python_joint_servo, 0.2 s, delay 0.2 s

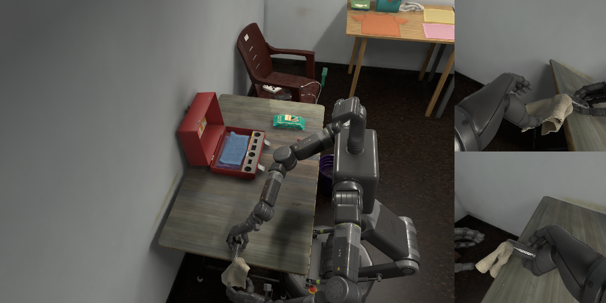R joints 72 -20 -93 62 28 -58 103, 468 312 750, -3 45 -89, 100 6 0, 27, tips 16 26 124, 22 68 126, 4 68 125, -12 61 121, -28 63 109. L joints -8 76 -29 82 33 31 108, 431 453 716, 42 -80 -42, -89 -46 0, 66, tips 15 -6 125, 21 -88 126, 4 -87 126, -12 -88 122, -26 -83 111. Torso joints 214. Base. Camera 248 1167 2257, 19 -68 -71, -97 -23 -4
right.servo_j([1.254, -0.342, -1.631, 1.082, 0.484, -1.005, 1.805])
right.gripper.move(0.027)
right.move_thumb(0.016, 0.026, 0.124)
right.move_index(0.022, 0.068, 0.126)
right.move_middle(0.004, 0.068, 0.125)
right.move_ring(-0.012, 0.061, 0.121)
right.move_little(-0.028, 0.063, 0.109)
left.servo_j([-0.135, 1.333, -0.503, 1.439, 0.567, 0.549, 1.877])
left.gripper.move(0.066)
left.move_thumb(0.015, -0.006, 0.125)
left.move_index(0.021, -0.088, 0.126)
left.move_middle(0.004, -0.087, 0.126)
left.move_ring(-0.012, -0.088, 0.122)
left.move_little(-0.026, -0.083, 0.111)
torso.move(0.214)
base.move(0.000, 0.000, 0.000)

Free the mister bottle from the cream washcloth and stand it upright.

right.servo_j([1.253, -0.356, -1.630, 1.061, 0.486, -1.002, 1.799])
right.gripper.move(0.012)
right.move_thumb(0.020, 0.066, 0.105)
right.move_index(0.020, 0.041, 0.116)
right.move_middle(0.004, 0.054, 0.119)
right.move_ring(-0.012, 0.056, 0.119)
left.servo_j([0.022, 1.287, -0.610, 1.365, 0.413, 0.581, 2.000])
left.gripper.move(0.077)
left.move_thumb(0.015, -0.001, 0.125)
left.move_index(0.021, -0.093, 0.126)
left.move_middle(0.004, -0.093, 0.126)
left.move_ring(-0.012, -0.093, 0.122)
left.move_little(-0.027, -0.095, 0.107)
